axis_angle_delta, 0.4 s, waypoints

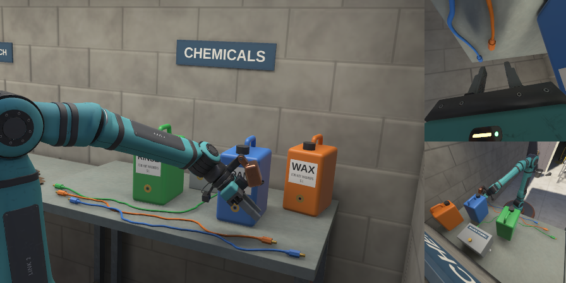R 612 -193 92, 40 -64 -66, 85 53 0, 40. Camera -329 -780 520, 76 62 -20, 64 -77 6

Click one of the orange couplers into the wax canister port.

position: 0.7 0.4 -3.2; rotation: -0.17 -0.08 -0.98 15.3
